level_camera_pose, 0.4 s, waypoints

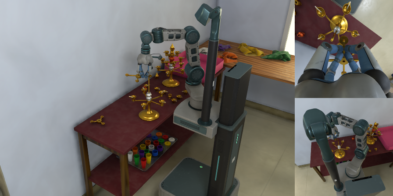R -22 925 1860, -5 100 0, -77 -4 -63, 9, tips 0 -14 156, 14 0 157, 0 14 156, -14 0 156. Base. Camera 1273, 0 51 86, 100 0 0
R495731715495600500423496437009t500500500i500500500m500500500r500500500 B500500500

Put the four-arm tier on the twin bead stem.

R510730724495600499441496420000t500522487i464499473m501466475r534499474
